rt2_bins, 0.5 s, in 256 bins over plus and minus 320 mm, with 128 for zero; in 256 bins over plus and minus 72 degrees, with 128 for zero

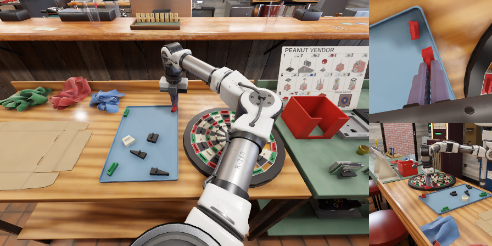R 837 -51 84, 1 0 -100, -25 -97 0, 4. Base. Camera 251 -11 526, 71 -10 -69, -14 -99 0

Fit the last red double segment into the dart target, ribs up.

0 86 89 129 128 128 101 255 128 128 128
